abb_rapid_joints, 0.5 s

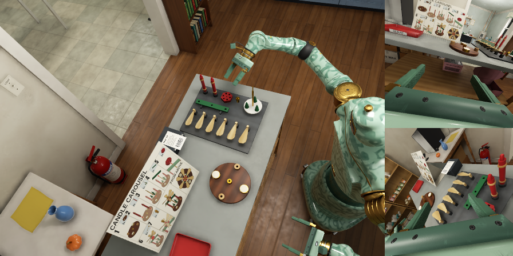R joints 93 74 -46 90 -91 79 -18, 613 -392 232, 65 56 -51, 37 -82 -43, 91. L joints -52 62 35 144 -49 -7 -69, 432 288 17, 87 -47 -17, -47 -88 3, 110. Torso joints 180. Base. Camera 598 398 1263, 18 -46 -87, -98 1 -20
T_ROB_R: MoveAbsJ [93.2,74.1,-46.3,89.6,-90.9,79.0,-18.4], vmax, fine, tool0;
T_ROB_R: g_MoveTo 90.9;
T_ROB_L: MoveAbsJ [-51.5,62.3,34.6,143.8,-49.4,-7.2,-69.1], vmax, fine, tool0;
T_ROB_L: g_MoveTo 110.0;
Set_torso [180.4];
Set_base [0.0,0.0,0.0];

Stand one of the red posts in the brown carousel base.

T_ROB_R: MoveAbsJ [84.2,78.7,-49.7,90.5,-97.4,66.3,-23.7], vmax, fine, tool0;
T_ROB_R: g_MoveTo 58.8;
T_ROB_L: MoveAbsJ [-51.5,62.3,34.6,143.7,-49.4,-7.2,-69.0], vmax, fine, tool0;
Set_base [0.0,-0.1,0.0];
